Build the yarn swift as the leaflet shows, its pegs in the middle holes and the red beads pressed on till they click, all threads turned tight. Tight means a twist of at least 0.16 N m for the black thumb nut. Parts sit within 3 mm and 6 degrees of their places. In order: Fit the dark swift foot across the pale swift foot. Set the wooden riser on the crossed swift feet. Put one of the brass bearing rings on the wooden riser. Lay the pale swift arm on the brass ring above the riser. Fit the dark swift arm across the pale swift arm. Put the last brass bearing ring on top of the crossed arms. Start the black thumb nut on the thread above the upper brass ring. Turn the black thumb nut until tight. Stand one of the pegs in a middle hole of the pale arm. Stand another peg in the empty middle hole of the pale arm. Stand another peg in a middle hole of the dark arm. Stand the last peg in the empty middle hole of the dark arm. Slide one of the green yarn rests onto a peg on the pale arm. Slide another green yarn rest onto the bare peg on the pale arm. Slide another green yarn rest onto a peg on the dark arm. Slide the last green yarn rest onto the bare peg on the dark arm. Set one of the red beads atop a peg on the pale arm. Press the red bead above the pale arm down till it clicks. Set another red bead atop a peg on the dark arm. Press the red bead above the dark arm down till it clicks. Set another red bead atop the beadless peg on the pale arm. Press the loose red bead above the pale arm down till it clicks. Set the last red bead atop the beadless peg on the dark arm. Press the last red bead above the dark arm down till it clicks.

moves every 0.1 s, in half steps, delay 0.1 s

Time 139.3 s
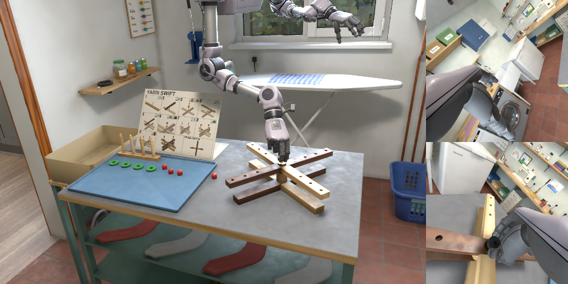C523 R548636530501600498499498400022t515527624i522565625m505563625r488543556l472540550e491570611 L649558671536591478462536585096t515512623i526395624m505394625r484394622l460398603e588523776

R501500498499606502500t504528490m500488495
R501500498501608503500
R501502498501608503500
R501502498501610503500
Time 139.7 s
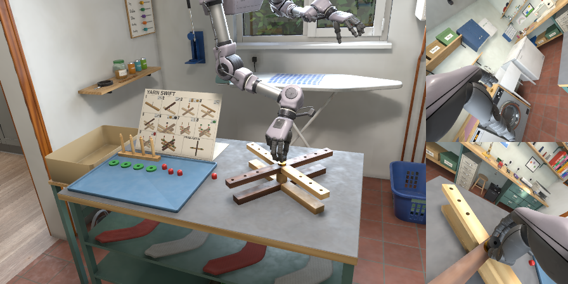C523 R548636530500600498431498427022t515526624i522564625m505563625r488543556l472540550e509568605 L649558671536591478462536585096t515512623i526395624m505394625r484394622l460398603e588523776

R499500497501608503500
R499500497502606501500
R499500497502602501500
R499500497504584501500
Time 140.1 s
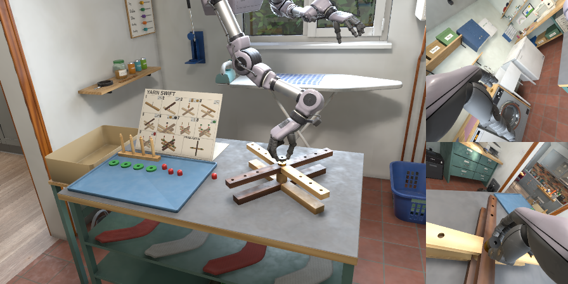C523 R548636530499600499400498496022t514527624i522565625m505563626r488543556l472540550e525560589 L649558671536591477462536585096t515512623i526395624m505394625r484394622l460398603e588523776

R499500497504564501500
R498500499502540501500
R498500499
hold
